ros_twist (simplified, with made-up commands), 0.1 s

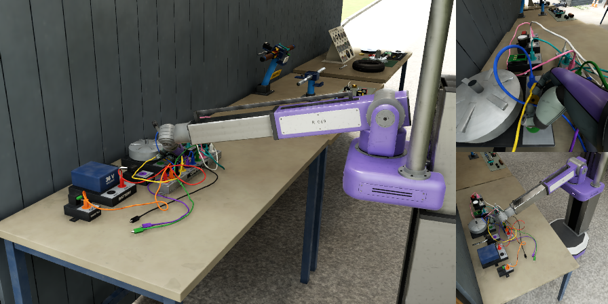R 882 -155 46, 62 -22 -75, -46 -88 -12, 8, tips 16 25 105, 19 61 102, 7 35 81, -9 31 77, -18 31 69. Base. Camera 88 1556 805, 27 -89 -37, -95 -30 1

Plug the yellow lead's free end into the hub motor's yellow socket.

twist: {linear: {x: 0.000, y: 0.000, z: 0.000}, angular: {x: 0.00, y: 0.00, z: 0.00}}
gripper: {position: 0.016}
thumb: {thumb_x: -0.006, thumb_y: 0.010, thumb_z: -0.007}
index: {index_x: -0.012, index_y: 0.011, index_z: -0.007}
middle: {middle_x: 0.000, middle_y: 0.000, middle_z: 0.000}
ring: {ring_x: 0.000, ring_y: 0.000, ring_z: 0.000}
little: {little_x: 0.004, little_y: 0.007, little_z: 0.013}
cmd_vel: {linear: {x: 0.000, y: 0.000}, angular: {z: 0.00}}
